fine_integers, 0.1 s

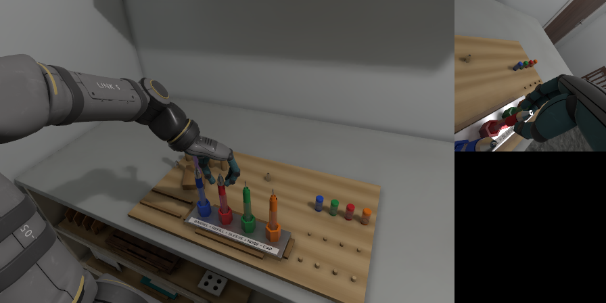R 399 36 955, 0 0 -100, 36 -93 0, 19, tips 12 24 104, 20 55 105, 6 55 105. Base. Camera 23 -215 1354, 69 42 -59, 46 -89 -9
39888,3639,95533,-30879,-5720,42,1858,1207,2368,10439,1988,5499,10521,575,5473,10501,0,0,0

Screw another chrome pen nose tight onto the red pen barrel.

39890,3666,95545,-30887,-5689,34,997,1307,2868,10439,1988,4999,10521,575,4973,10501,-5,-2,-1
